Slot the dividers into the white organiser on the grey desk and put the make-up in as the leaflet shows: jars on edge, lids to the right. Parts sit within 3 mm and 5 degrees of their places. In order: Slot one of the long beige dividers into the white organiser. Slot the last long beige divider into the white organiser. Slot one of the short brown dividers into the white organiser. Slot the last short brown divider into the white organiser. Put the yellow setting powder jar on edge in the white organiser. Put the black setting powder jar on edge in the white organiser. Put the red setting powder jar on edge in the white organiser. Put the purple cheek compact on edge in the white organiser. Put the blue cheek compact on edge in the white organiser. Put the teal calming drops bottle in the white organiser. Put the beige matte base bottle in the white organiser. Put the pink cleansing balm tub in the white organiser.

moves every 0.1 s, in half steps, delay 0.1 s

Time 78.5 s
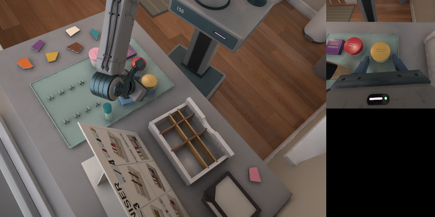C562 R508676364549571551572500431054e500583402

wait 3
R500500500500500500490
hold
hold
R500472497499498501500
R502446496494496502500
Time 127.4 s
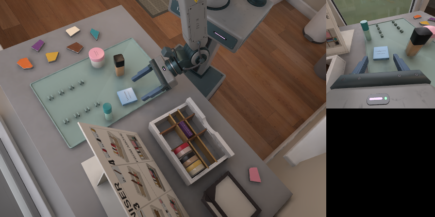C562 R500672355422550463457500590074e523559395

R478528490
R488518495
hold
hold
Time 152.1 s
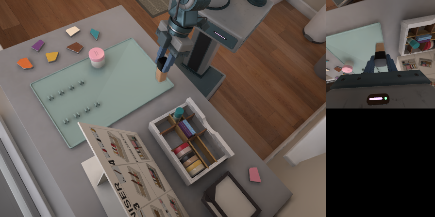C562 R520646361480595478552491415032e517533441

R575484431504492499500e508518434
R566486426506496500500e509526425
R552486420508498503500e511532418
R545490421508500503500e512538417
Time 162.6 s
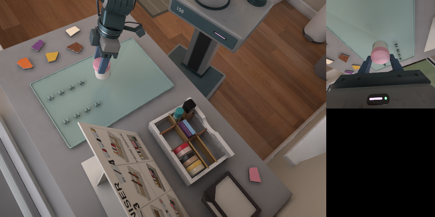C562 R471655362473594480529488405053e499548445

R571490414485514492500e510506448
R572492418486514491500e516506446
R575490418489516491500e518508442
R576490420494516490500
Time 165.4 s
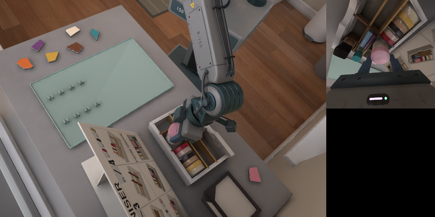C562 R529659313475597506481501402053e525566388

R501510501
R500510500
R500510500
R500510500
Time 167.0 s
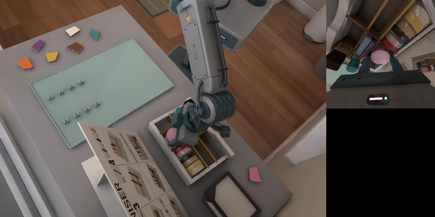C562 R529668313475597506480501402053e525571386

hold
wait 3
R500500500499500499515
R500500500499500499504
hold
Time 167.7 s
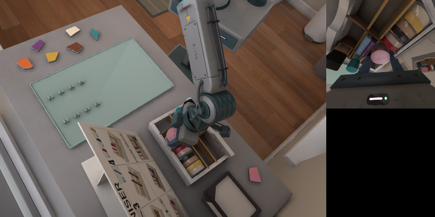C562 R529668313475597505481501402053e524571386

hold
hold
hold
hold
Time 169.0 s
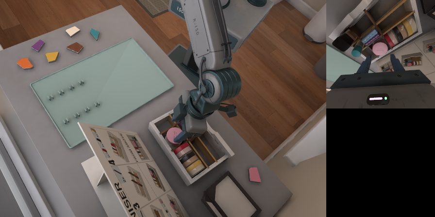C562 R530655313479597493508494401057e520562395

R504474510494462502500
R505476512494464502500
R506476513494464502500e481480536
R506476516494464502500
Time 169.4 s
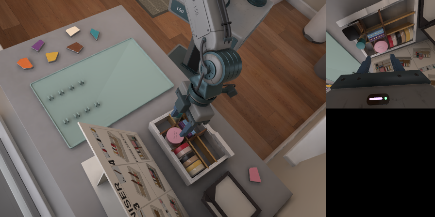C562 R531650315481597482536490407057e517556402

R505474514493464504500
R506474513493464507500
R506474513493464507500
R505474512494464508500e485486534
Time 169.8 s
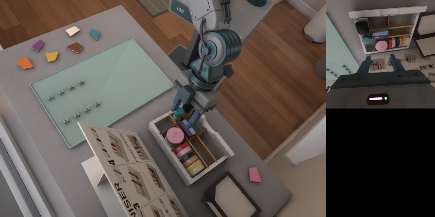C562 R532644318485595472560487421057e514551410

R504474510494466508500
R505476509493468507500
R504478507493472507500
R502484506494480505500
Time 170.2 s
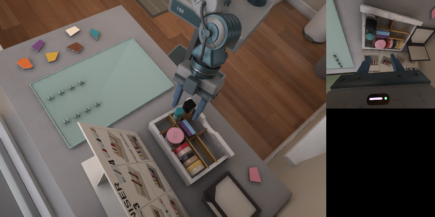C562 R533639320488592463579487440057e512548417

R501492501497490503500
hold
hold
hold
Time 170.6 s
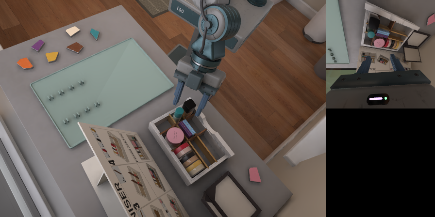C562 R533636321489591460585487449057e511547420

hold
hold
hold
hold
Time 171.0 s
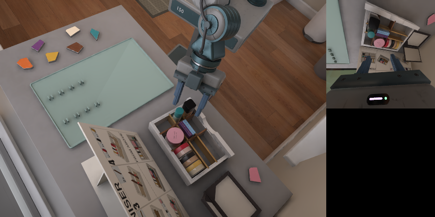C562 R533636321489591460585487449057e511547419

hold
hold
hold
hold
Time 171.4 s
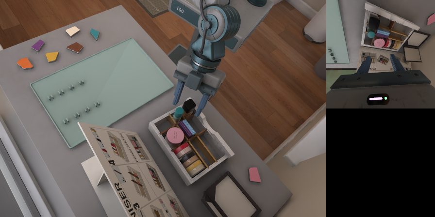C562 R533636321489591460585487449057e511547419

done
